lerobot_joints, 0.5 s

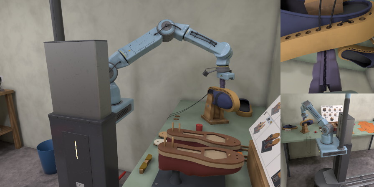R joints 51 54 -35 73 15 70 -50, 287 -600 996, 3 -6 -100, 87 50 0, 2. Torso joints 582. Base. Camera -826 -557 1222, 90 36 -24, 37 -93 -2
{"j1.pos": 51.5, "j2.pos": 54.0, "j3.pos": -35.1, "j4.pos": 72.8, "j5.pos": 14.7, "j6.pos": 69.8, "j7.pos": -49.7, "grip.pos": 2, "t1.pos": 582.3, "forward.pos": 0.0, "left.pos": 0.0, "turn_left.pos": 0.0}

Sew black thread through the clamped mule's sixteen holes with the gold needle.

{"j1.pos": 49.5, "j2.pos": 55.6, "j3.pos": -39.3, "j4.pos": 70.1, "j5.pos": 19.9, "j6.pos": 67.1, "j7.pos": -35.7, "grip.pos": 0, "t1.pos": 582.3, "forward.pos": -0.1, "left.pos": 0.0, "turn_left.pos": 0.0}
